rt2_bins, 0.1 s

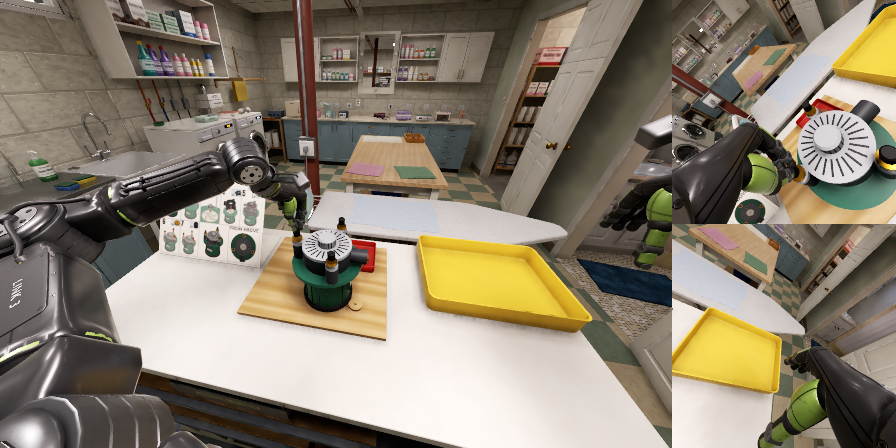R 575 -240 1210, 0 0 -100, 100 -4 0, 96, tips 15 -12 123, 21 106 124, 4 106 125, -13 107 122, -28 104 102. L 477 355 1112, 1 1 -100, -100 -5 -1, 0, tips 15 -39 124, 24 -50 125, 6 -48 124, -10 -40 66, -21 -39 59. Base. Camera 99 41 1429, 74 39 -54, 47 -88 0

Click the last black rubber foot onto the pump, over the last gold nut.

0 128 128 128 128 128 128 0 128 128 128 128 128 128 128 128 128 128 128 128 128 128 128 128 128 128 128 128 128 255 128 128 128 128 128 128 128 128 128 128 128 128 128 128 128 128 128 128
